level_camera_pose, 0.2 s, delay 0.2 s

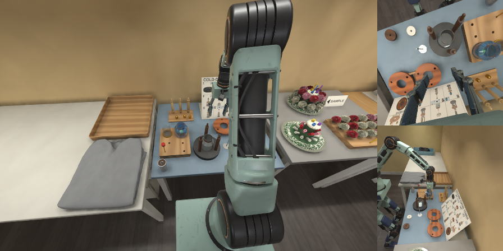R 166 548 562, 0 100 -1, -100 0 -4, 69. Base. Camera 762, 0 76 64, 100 0 0
R541637390500600499400500496069 B500500500

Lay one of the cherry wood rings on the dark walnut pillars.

R550655403500600500400500497069
